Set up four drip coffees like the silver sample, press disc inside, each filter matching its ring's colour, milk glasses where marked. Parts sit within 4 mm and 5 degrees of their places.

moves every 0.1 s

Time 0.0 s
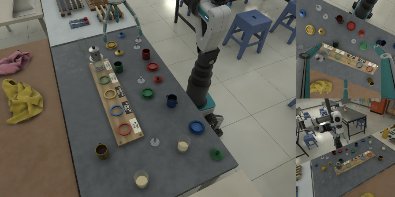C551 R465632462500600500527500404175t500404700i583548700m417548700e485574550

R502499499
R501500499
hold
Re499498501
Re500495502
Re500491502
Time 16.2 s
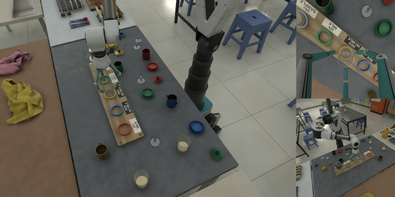C551 R443687428500600500551500414082t500453699i541523699m459524699e458583513

R506473536
R507481552
R507489564e498488564
R507494570e501491568
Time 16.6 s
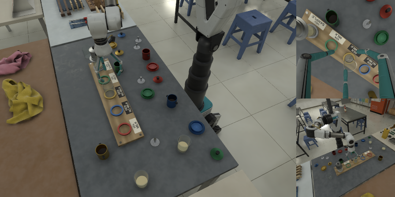C551 R445680442500600499551500414086t500451699i543524699m457525699e457578529

R505498571e504494567
R504501571
R502503571
R500505570
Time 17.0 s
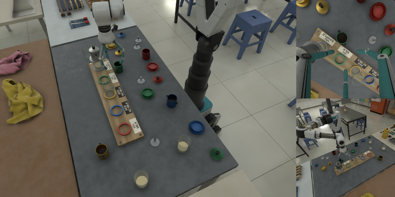C551 R446680465500600499551499414086t500451699i543524699m457525699e459577551

R498506570
R496507570e521513564
R494508570
R493509569e529521564
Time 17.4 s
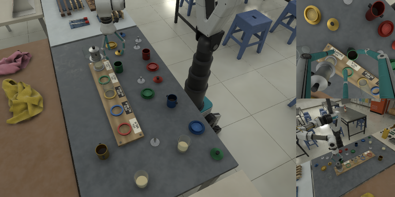C551 R444683488500600499551499414086t500451699i543524699m457525699e466581573

R491511569e532527562
R490513569e534524556
R487514568
R486515567
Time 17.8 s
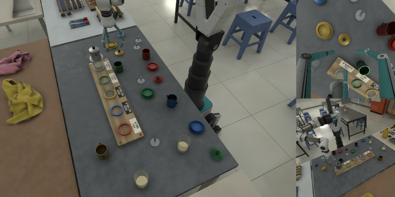C551 R442686507500600499551499414086t500451699i543524699m457525699e477588591

R485518566
R483521565
R483526561
R483529554
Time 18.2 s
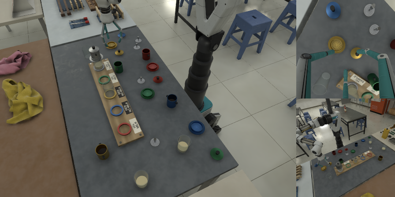C551 R436694531500600499551499414086t500451699i543524699m457525699e487594603

R488529539
R493526524
R498517511
hold
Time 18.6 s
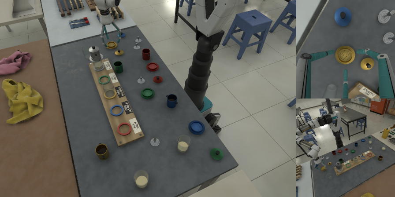C551 R432702541500600499551499414086t500451699i543524699m457525699e490596605

R501502500
hold
R501499499
hold
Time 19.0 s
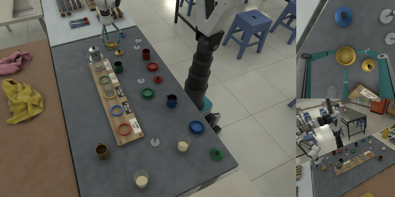C551 R432704542500600500551500414086t500451699i543524699m457525699e490596605

R501501499t500506500i495498500m505497500
R502507499t500511500i490495500m510494500
R502510499t500512500i489494500m511494500
R502509499t500512500i490494500m510494500
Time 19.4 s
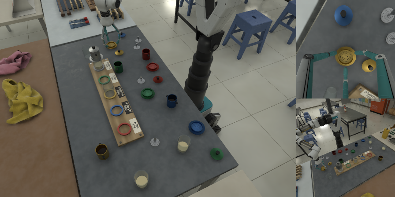C551 R432705542500600500551500414070t500459699i536521699m464521699e489596605

Rt500502500i498499500m503499500
Rt500506499i492495498m508495498
Rt500510498i487492497m513493497
R501499500t500511498i486492497m514492497
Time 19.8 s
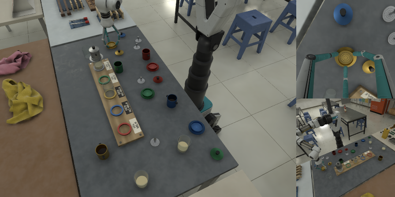C551 R432707542500600500551500414055t500466699i530517699m471517699e489597604

hold
hold
R503489496t500509499i488493498m511494498
R505478490t500508499i489494498m510494498
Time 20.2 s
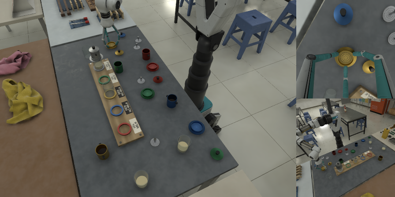C551 R432707542500600500551500414054t500467699i529517699m472516699e489596604

R510467475
R515462460t500507499i490494498m510494498
R519462447
R520464439m509495498
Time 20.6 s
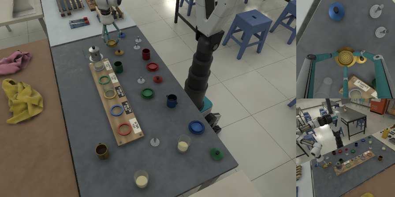C551 R436696531500600500551500414054t500467699i529517699m471517699e487595603

R520468435
R520472433
R518474431i491494498
R516476430
